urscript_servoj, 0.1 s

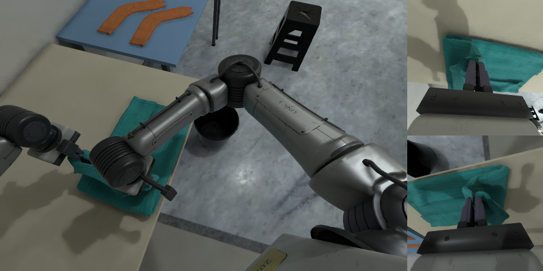R joints 74 13 -86 113 76 -96 64, 381 36 142, 0 0 -100, -56 83 0, 5. L joints 82 34 -89 90 83 -87 -89, 569 161 141, 0 0 -100, 56 -83 0, 4. Torso joints 328. Base. Head -37 66. Camera 207 -36 653, 32 -24 -92, -60 -80 0
servoj([1.2984, 0.2302, -1.5032, 1.9719, 1.3226, -1.6770, 1.1191]) # right
rq_move(243) # right
servoj([1.4231, 0.5877, -1.5503, 1.5794, 1.4444, -1.5124, -1.5561]) # left
rq_move(243) # left
set_torso([0.328])
set_base([0.000, 0.000, 0.0000])
set_head([-0.6482, 1.1574])

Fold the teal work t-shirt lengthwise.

servoj([1.3011, 0.1810, -1.5078, 1.9348, 1.3218, -1.6759, 1.0881]) # right
rq_move(255) # right
servoj([1.4162, 0.6563, -1.5434, 1.6267, 1.4417, -1.5132, -1.5342]) # left
rq_move(255) # left
set_base([0.000, 0.000, -0.0385])
